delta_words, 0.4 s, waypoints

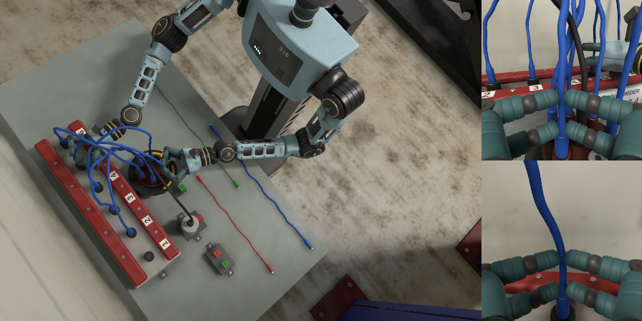R -318 1085 341, -71 3 -70, -70 0 71, 3, tips 18 -9 108, 19 10 109, -19 11 109, -19 -9 108. L -66 1110 338, -94 1 -33, -33 0 94, 3, tips 19 9 109, 19 -10 109, -19 -10 108, -19 10 109. Base. Camera 1263, 16 93 32, 98 -17 0

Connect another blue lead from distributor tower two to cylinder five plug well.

R left 1 down 3 near 1 tipaway 0 close 2t500501497i500496495m500495495r500503496 L left 1 down 4 near 1 close 3t500499497i500505495m500503496r500496495 B500500500
